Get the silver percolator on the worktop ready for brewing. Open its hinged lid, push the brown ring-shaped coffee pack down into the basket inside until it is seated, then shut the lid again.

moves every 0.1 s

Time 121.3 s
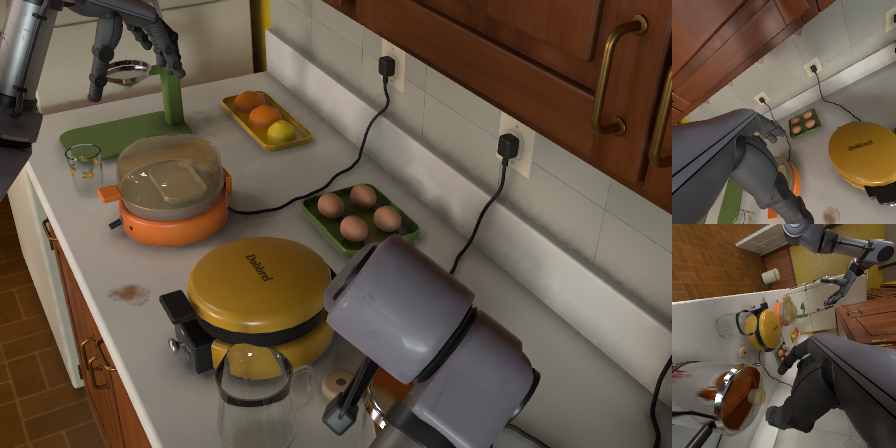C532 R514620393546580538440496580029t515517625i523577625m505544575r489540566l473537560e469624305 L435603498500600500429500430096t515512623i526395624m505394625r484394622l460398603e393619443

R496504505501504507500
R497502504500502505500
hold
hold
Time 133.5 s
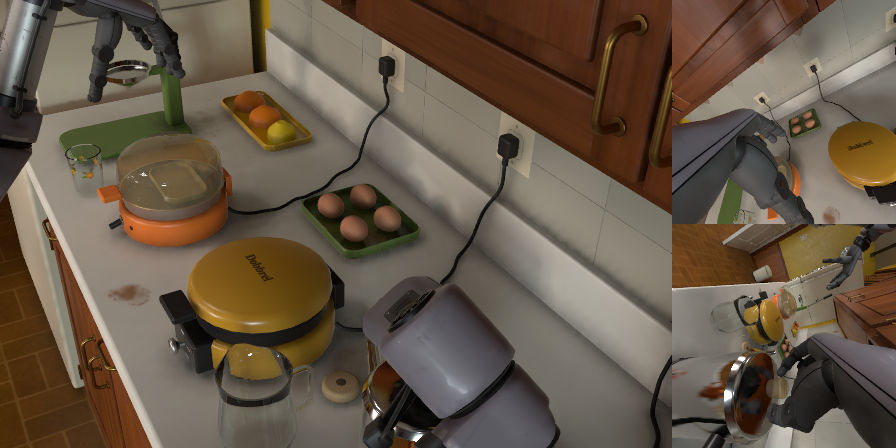C532 R521635401542583537444491582024t515520624i523574626m505544574r489540566l473538560e467632317 L435603498500600500428500430096t515512623i526395624m505394625r484394622l460398603e393619443

R500500500
Rt500501500i500497499
Rt500505500i499493499
Rt500508501i499490500
Rt500511500i499489500
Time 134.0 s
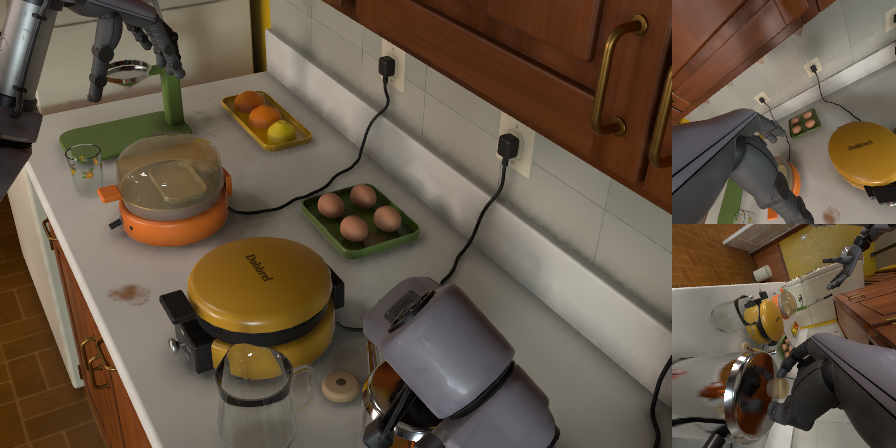C532 R521635401542583537444491582017t515524624i522568625m505544574r489540566l473538560e467632317 L435603498500600500428500430096t515512623i526395624m505394625r484394622l460398603e393619443

Rt500511500i499490500
Rt500501499i500498499
Rt501508497i499490496m500500498r500500499l500500498
Rt502516494i499482492m500500497r500500497
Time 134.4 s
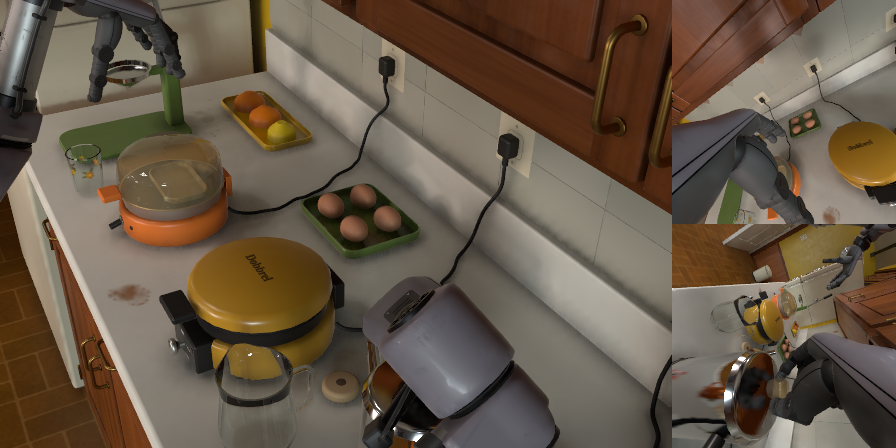C532 R521635401542583537444491582011t515528625i522564626m505544574r489540566l473538560e467632317 L435603498500600500429500430096t515512623i526395624m505394625r484394622l460398603e393619443

Rt502521493i498478491m500500497l500500497
R501497500500500501500m500500497r500500497
R503494501500500503500m500500497r500500497l500500498
R505490502500500505500t503520494i498479492m500500497l500500498
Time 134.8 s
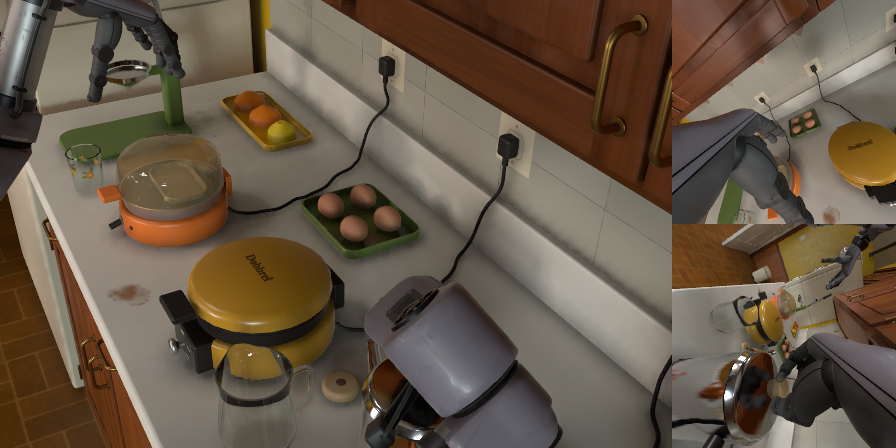C532 R522635401540584537444490582009t514529624i522563625m505544570r489540562l473538557e468632318 L435603498500600500429500430096t515512623i526395624m505394625r484394622l460398603e393619443

R508488503499500507500m500500497r500500497l500500498
R509488503499501508500m500500497r500501497l500500498
R510488504499501508500
R510488504499502507500m500500497r500501498l500501498
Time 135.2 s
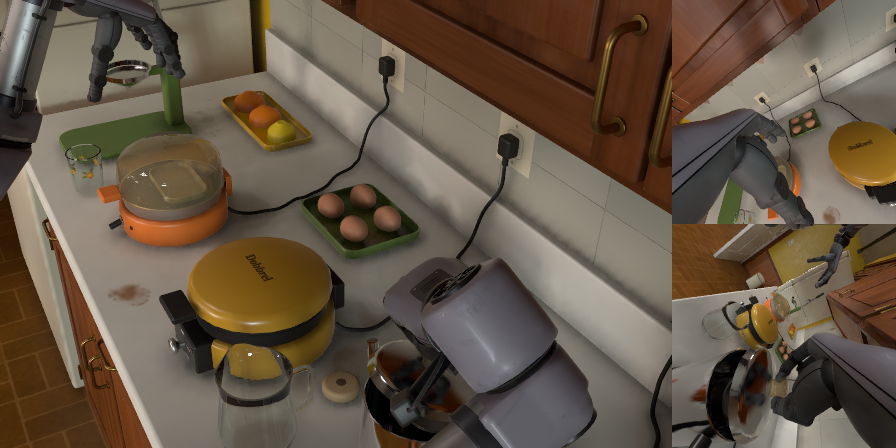C532 R525631402531588536446485583009t514530624i522563625m505544566r488541558l473538554e471629326 L435603498500600500429500430096t515512623i526395624m505394625r484394622l460398603e393619443

R510488505500502506500
R508491504500501505500t504521493m500500497r500501498l500501498
R506494503500501504500t503516495i499484494m500501499r500501499
Rt501506499i500495499m500500501r500500501l500499500
